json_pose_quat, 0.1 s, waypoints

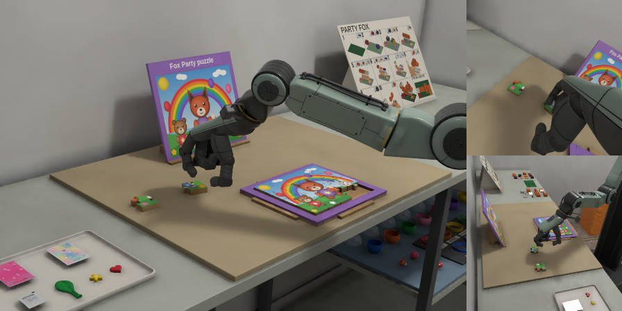R 762 17 59, 6 15 -99, 88 -47 -2, 30, tips 22 22 129, 22 90 131, 8 52 89, -13 48 79. Base. Camera 324 1197 585, 29 -89 -35, -94 -33 6
{"arm": {"position": [0.762, 0.017, 0.059], "rotation": [0.047, -0.854, -0.514, -0.063], "gripper": 0.030, "thumb": [0.022, 0.022, 0.129], "index": [0.022, 0.090, 0.131], "middle": [0.008, 0.052, 0.089], "ring": [-0.013, 0.048, 0.079]}, "base": [0.000, 0.000, 0.000]}

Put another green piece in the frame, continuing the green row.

{"arm": {"position": [0.836, 0.056, 0.051], "rotation": [0.036, -0.851, -0.521, -0.052], "thumb": [0.022, 0.023, 0.130], "ring": [-0.013, 0.049, 0.079]}}
